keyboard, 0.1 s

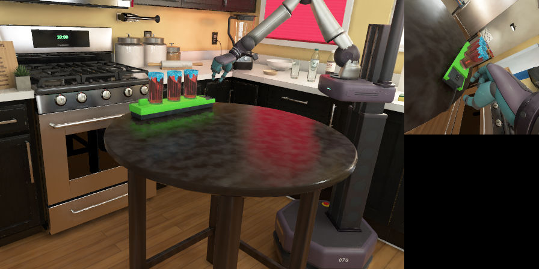R 88 275 1631, -36 93 2, -67 -25 -70, 25, tips 15 19 124, 15 75 125, 6 43 74, -10 41 66, -21 39 60. Base. Camera 1308, 2 33 94, 100 -6 0

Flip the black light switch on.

-
